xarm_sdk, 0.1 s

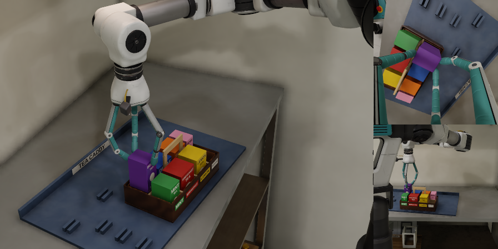R 484 -319 146, 1 1 -100, 81 -59 0, 43, tips 0 -53 200, 13 8 200, -13 8 199. Base. Camera 445 659 869, -7 -83 -55, -100 9 0
arm.set_servo_cartesian([484.0, -318.5, 145.6, 179.8, -0.8, 54.0])
arm.set_gripper_position(211)
arm.move_thumb(0.0, -53.3, 199.8)
arm.move_index(13.1, 8.0, 200.2)
arm.move_middle(-13.5, 8.1, 199.3)
base.move(0.0, 0.0, 0.0)

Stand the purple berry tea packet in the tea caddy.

arm.set_servo_cartesian([484.1, -319.6, 115.2, 179.8, -1.0, 53.9])
arm.set_gripper_position(138)
arm.move_thumb(0.0, -47.1, 199.6)
arm.move_index(11.0, 3.9, 199.3)
arm.move_middle(-11.2, 3.1, 197.9)
base.move(0.0, -0.1, 0.0)
